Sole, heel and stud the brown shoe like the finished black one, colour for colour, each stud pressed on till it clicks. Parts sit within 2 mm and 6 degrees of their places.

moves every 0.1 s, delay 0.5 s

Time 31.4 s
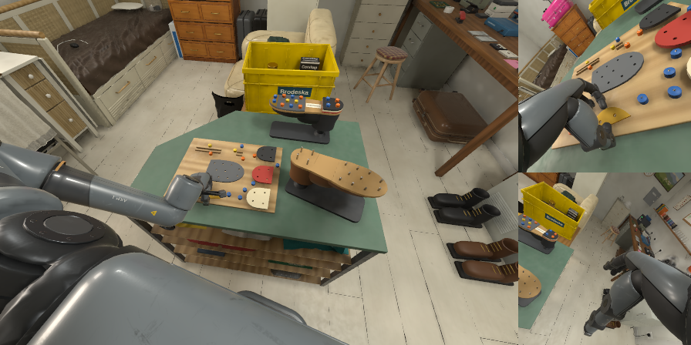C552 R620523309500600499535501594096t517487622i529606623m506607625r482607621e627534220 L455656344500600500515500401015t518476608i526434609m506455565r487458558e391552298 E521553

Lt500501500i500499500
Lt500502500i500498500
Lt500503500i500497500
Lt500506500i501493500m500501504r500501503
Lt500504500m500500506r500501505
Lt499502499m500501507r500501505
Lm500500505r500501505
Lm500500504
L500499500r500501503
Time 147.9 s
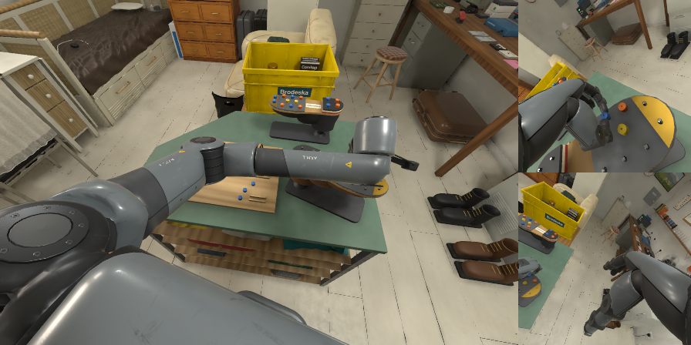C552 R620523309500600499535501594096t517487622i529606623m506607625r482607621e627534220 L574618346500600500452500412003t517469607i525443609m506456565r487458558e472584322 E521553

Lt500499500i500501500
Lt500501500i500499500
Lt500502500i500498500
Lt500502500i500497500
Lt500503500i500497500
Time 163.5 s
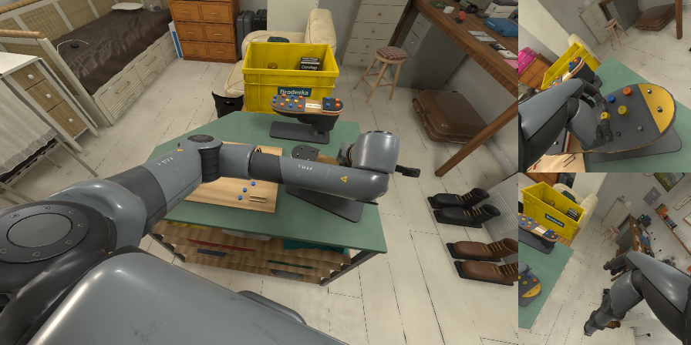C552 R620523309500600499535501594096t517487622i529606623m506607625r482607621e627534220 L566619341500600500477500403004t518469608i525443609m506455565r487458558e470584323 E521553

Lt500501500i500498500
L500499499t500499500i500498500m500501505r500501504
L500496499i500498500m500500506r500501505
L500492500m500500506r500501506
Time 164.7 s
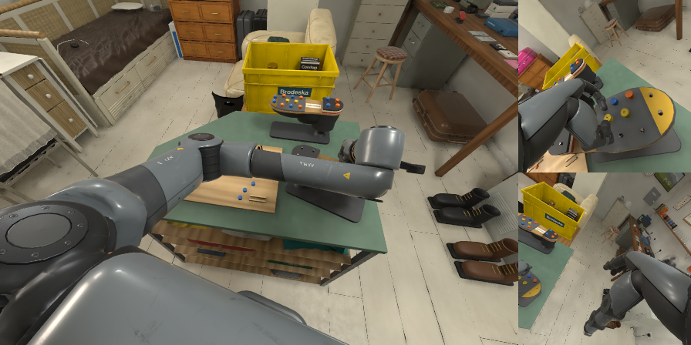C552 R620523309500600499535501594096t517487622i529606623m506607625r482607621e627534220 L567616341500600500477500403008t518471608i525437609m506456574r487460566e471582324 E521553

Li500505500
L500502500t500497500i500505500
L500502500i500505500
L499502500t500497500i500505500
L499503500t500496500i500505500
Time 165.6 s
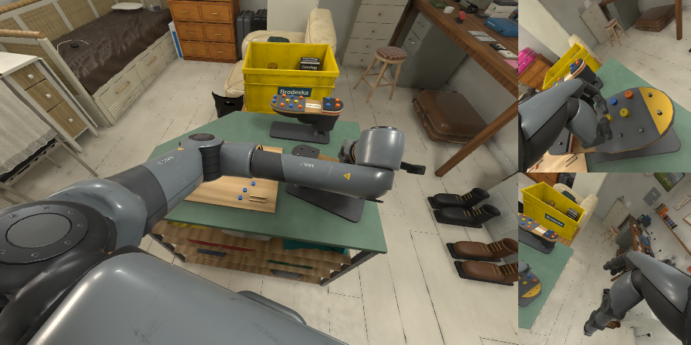C552 R620523309500600499535501594096t517487622i529606623m506607625r482607621e627534220 L567617341500600500477500403000t518465608i525446609m506456575r487460566e471583324 E521553

L499512501499500501500m500500497
L499513501m500500497r500500497
L499515501m500500497
L500517501
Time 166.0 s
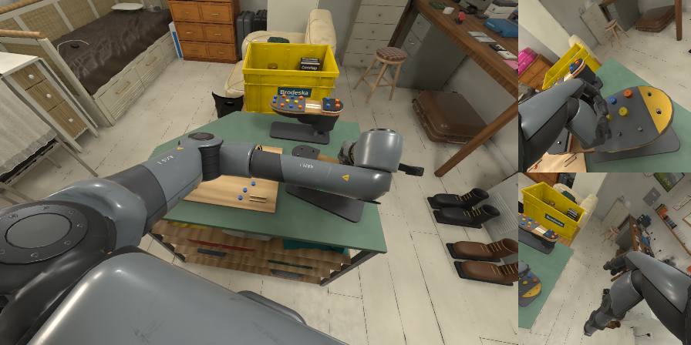C552 R620523309500600499535501594096t517487622i529606623m506607625r482607621e628534220 L567617341501600501477501403000t517465606i524448607m506456574r487460566e471583324 E521553

L499519501
L501501502499500501500
L500501502
Lt500498501
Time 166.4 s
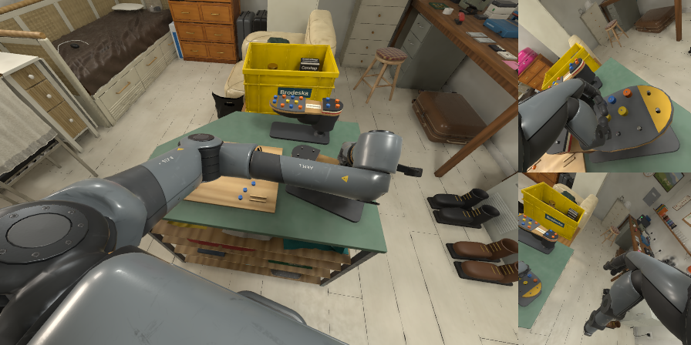C552 R620523309500600499535501594096t517487622i529606623m506607625r482607621e628534220 L567618341501600501477501403000t517465605i524449606m506456570r487460562e471583324 E521553

Lt500498501i500501500m500500499r500499499
Lt500497501i500502500r500499498
Lt500497500i500503499m500500498
L499500500i500502499
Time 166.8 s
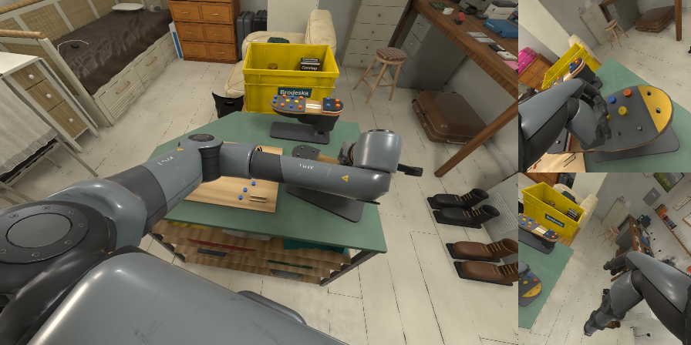C552 R620524309500600499535501594096t517487622i529606623m506607625r482607621e627534220 L567618341501600500477501403000t518463605i524450607m506456569r487459562e470583323 E521553

L498490501499500501500t500502500i501496500m500500501r500500501
L494478504500501501500t499509502i501488502m500500505r500501505
L484471512500503501500t499513503i501484502m500500506r500500506
L472474520500505501500m500500506r500501505
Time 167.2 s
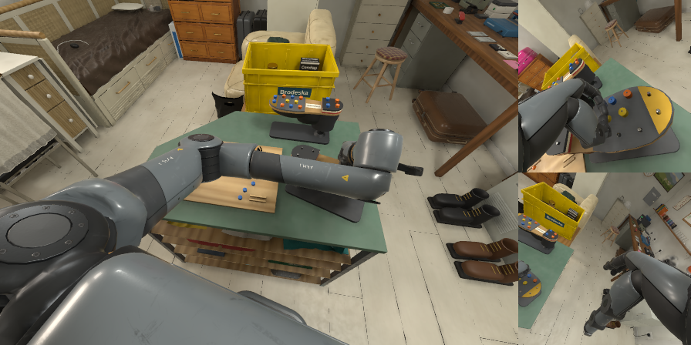C552 R620523309500600499535501594096t517487622i529606623m506607625r482607621e627534220 L567618341501600500477501403000t518462606i524450607m506456568r487458560e470583324 E521553

L464484527500506500500t500506500e460492509
L459493531500507500500e453494506
L458500532500508500500i500499500e452496502
L459505531500508500500
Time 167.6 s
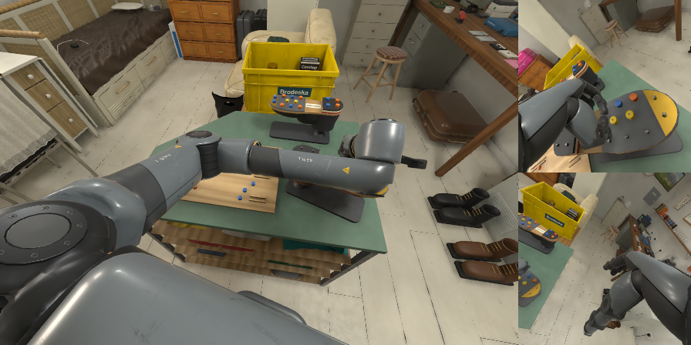C552 R620523309500600499535501594096t517487622i529606623m506607625r482607621e627534220 L563610343500600500475500403004t517469607i525440609m506456572r487459564e467580326 E521553

L459508531500508500500
L459510531500509501500
L459512531500509501500
L459514531500509500500
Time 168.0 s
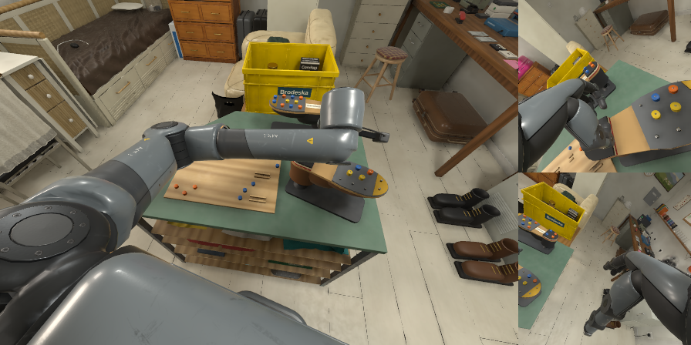C552 R620523309500600499535501594096t517487622i529606623m506607625r482607621e627534219 L546606356500600500465500406013t517474608i526433609m506456575r487460566e448578328 E521553

L460516530500509500500e467491489
L461518530500509500500
L461519530500509500500
L462521529500509500500
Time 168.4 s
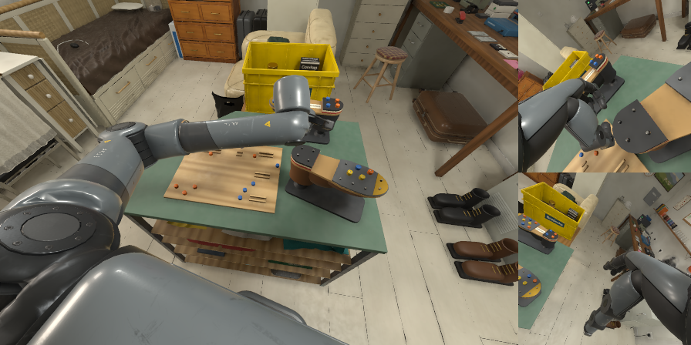C552 R620523309500600499535501594096t517487622i529606623m506607625r482607621e627534220 L528610370499600500452500412013t517475607i526433609m506456575r487460566e430577324 E521553

L463524528500509500500
L464526527500508500500
L465529526500508501500
L467531525500508501500
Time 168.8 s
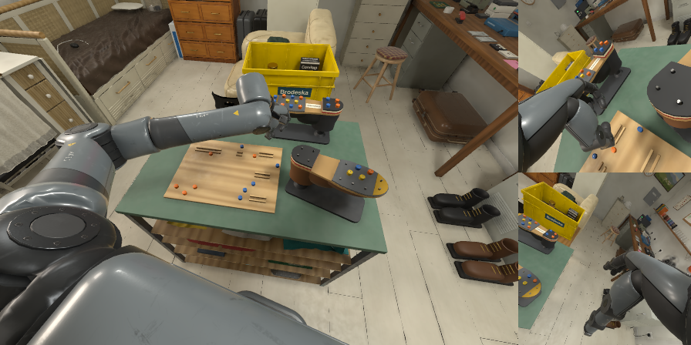C552 R620523309500600499535501594096t517487622i529606623m506607625r482607621e627534220 L511618383499600500440500420013t517475607i526433609m506456575r487460566e417573319 E521553

L470535522500507500500
L475537519501506500500
L482536514501505500500
L488531509500503501500
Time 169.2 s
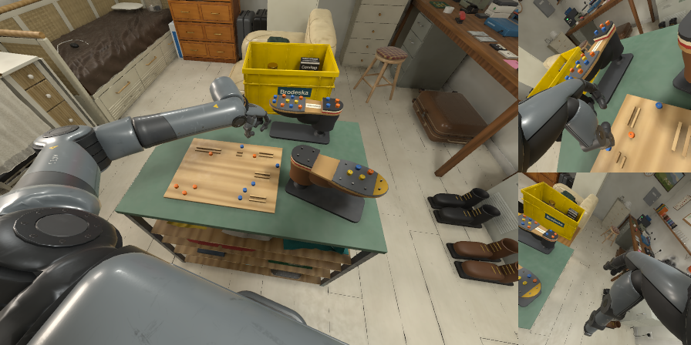C552 R620523309500600499535501594096t517487622i529606623m506607625r482607621e627534220 L495629395499600500430499428013t517475607i526433609m506456575r487460566e413573317 E521553

L494524504
L498517501
L499508500501500500500
hold
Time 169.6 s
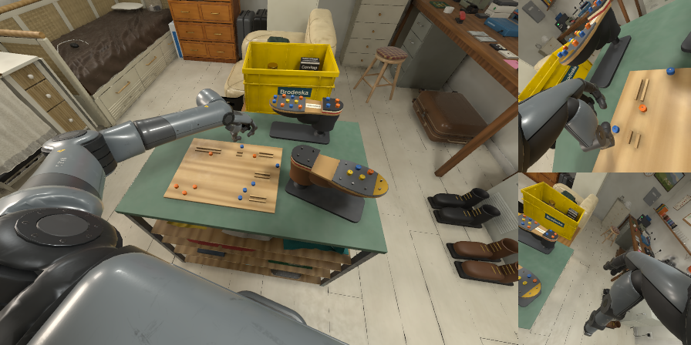C552 R620523309500600499535501594096t517487622i529606623m506607625r482607621e627534220 L484645403499600500424500435013t517475607i526433609m506456575r487460566e415577317 E521553

L500499500
hold
hold
L501502499499500499500
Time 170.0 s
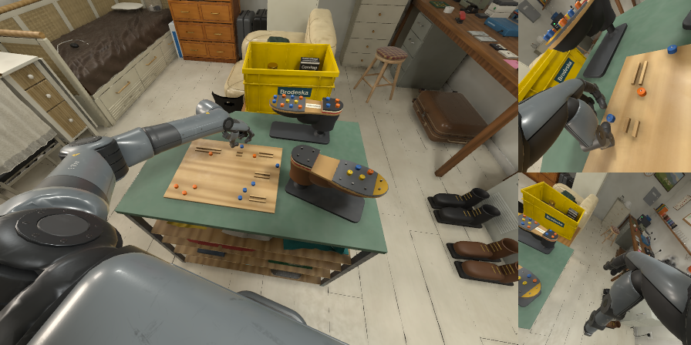C552 R620523309500600499535501594096t517487622i529606623m506607625r482607621e627534220 L482653404498600500423499436013t517475607i526433609m506456575r487460566e418580317 E521553

L502504499499500498500
L501505499
L500505500
L500506500
L500506500
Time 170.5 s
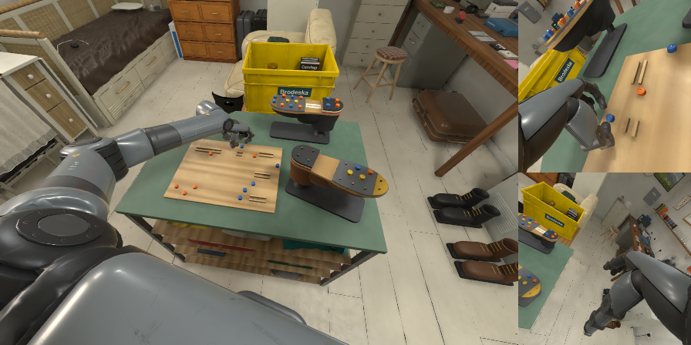C552 R620523309500600499535501594096t517487622i529606623m506607625r482607621e627534220 L482653404499600500423499436013t517475607i526433609m506456575r487460566e418580317 E521553

L500506499
L500505500
L500500500
hold
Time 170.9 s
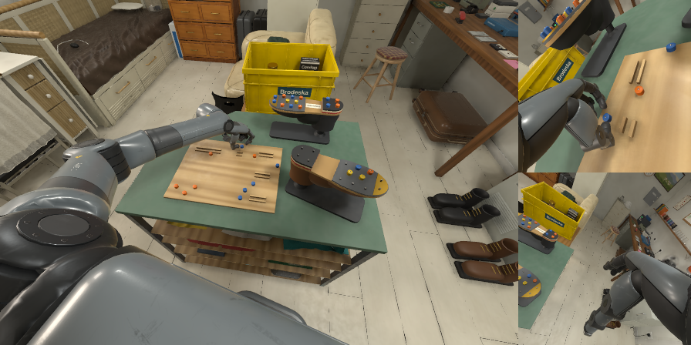C552 R620523309500600499535501594096t517487622i529606623m506607625r482607621e627534220 L482656404500600500423500436013t517475607i526433609m506456575r487460566e419581317 E521553

hold
L499500500
hold
hold
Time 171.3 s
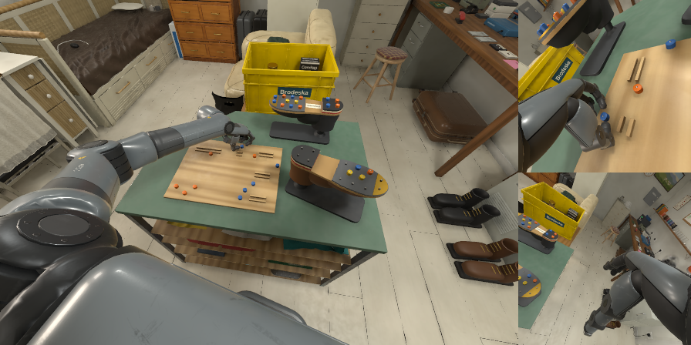C552 R620523309500600499535501594096t517487622i529606623m506607625r482607621e627534220 L483657404500600500423500436013t517475607i526433609m506456575r487460566e420582317 E521553

Lt500499500i500501500
Lt500495500i499505500
hold
Li499505500
Lt500498500i499505500
Li499505500
Lt500498500i499505500
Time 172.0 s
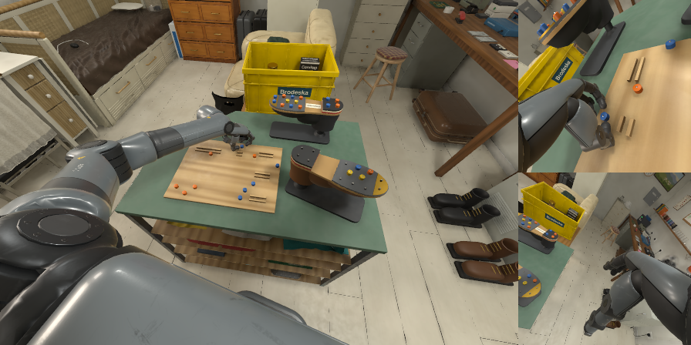C552 R620523309500600499535501594096t517487622i529606623m506607625r482607621e627534220 L482657404500600500423500436013t517474607i526433609m506456575r487460566e419582317 E521553

Lt500502500i500501500
L500501500t501499499i500502499m500500498r500500499
Lt501498499i500502498m500500497r500500497
Lt501496498i500504498
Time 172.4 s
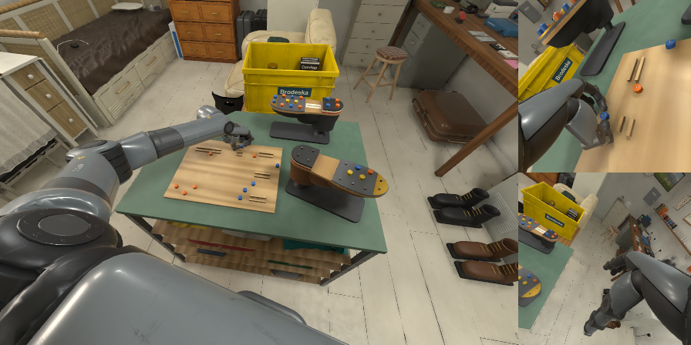C552 R620523309500600499535501594096t517487622i529606623m506607625r482607621e627534220 L482657404500600500423500436005t517470608i525440609m506456575r487460566e419582317 E521553

L500501500t500496499m500500497r500500497
L500501500m500500497r500500497
Lm500500497r500500497
L499502500m500500497r500500497
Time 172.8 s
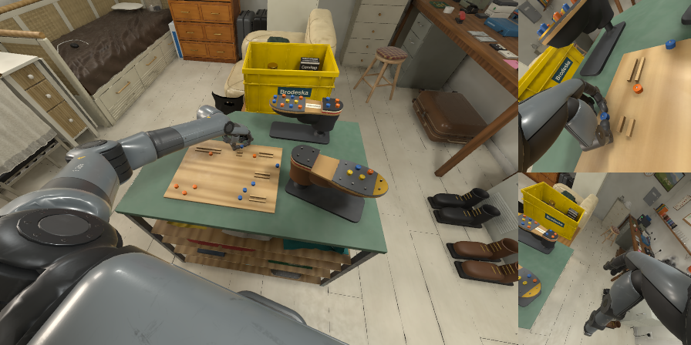C552 R620523309500600499535501594096t517487622i529606623m506607625r482607621e627534220 L482657404500600500423500436004t517470607i525442609m506456574r487460566e419582317 E521553

hold
Lm500500497r500499498
hold
hold
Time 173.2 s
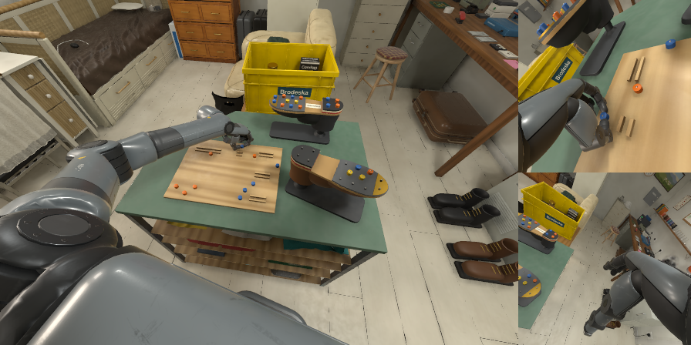C552 R620523309500600499535501594096t517487622i529606623m506607625r482607621e627534220 L482657404500600500423500436003t517469607i525443608m506456570r487460562e419582317 E521553

L500489500
L501477499
L507463495i500503499m500499499r500499499
L514454490t501498500i500502500m500500501r500499500
L525450484r500500501
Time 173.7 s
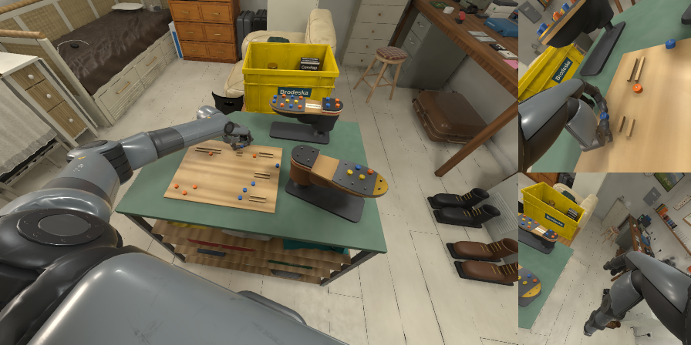C552 R620523309500600499535501594096t517487622i529606623m506607625r482607621e627534220 L482657404500600500423500436003t517469607i525443608m506456566r487459559e419582317 E521553

L533453478i500502499m500500502r500501502
L540458474i500503498
L543463472t501496499i500504498r500500501
L546468470499499500500i500505498e511495509
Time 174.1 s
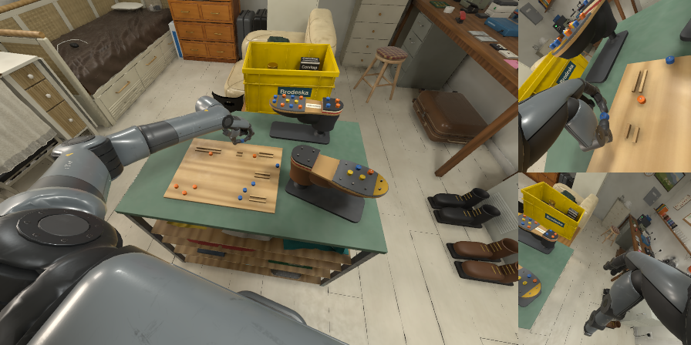C552 R620523309500600499535501594096t517487622i529606623m506607625r482607621e627534220 L485642402500600500423500436003t517469607i525443609m506456566r487458558e415576316 E521553

L548473468t501495498m500500499r500499499e516497511
L549476467m500500498r500499498
L550479467
L551482466
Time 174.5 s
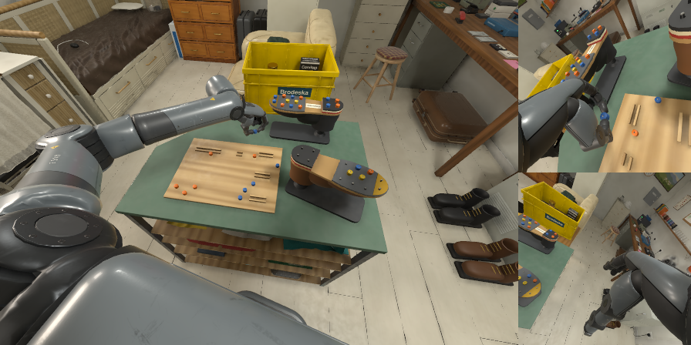C552 R620523309500600499535501594096t517487622i529606623m506607625r482607621e627534220 L502623391500600500423500436003t517469608i525443609m506456567r487459560e414572318 E521553

L552484465500499500500
L552486466
L552488465
L552491465e544500508
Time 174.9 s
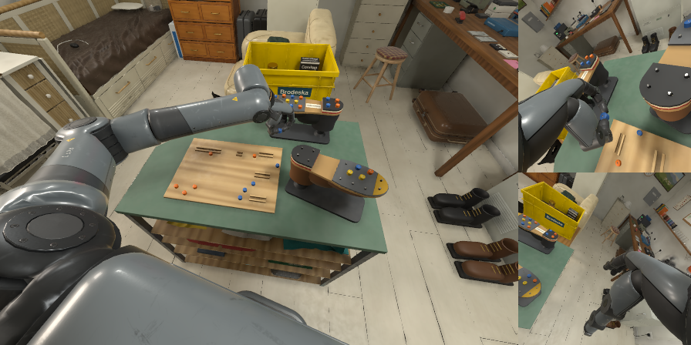C552 R620523309500600499535501594096t517487622i529606623m506607625r482607621e627534220 L524612377500600500424499435003t517469607i525443609m506456566r487458559e423572323 E521553

L552494465e546498505
L552497465e548500501
L552501465500499499500t501497499i500503498e549501497
L549506467i500503499m500500501r500501501
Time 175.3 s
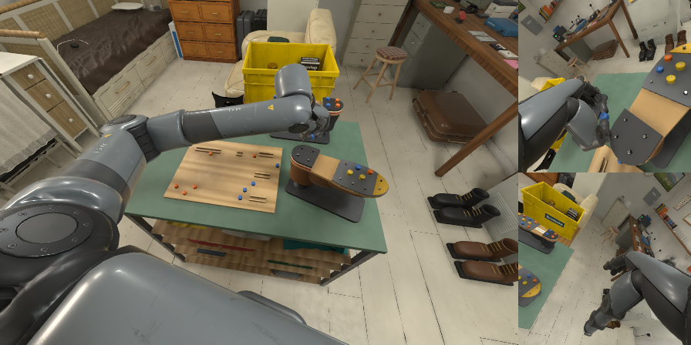C552 R620523309500600499535501594096t517487622i529606623m506607625r482607621e627534220 L547606362499600500424499434003t517469607i525443609m506456566r487458558e441574328 E521553

L544510471m500500502r500501502
L535515476
L525518482i500504498
L514519490
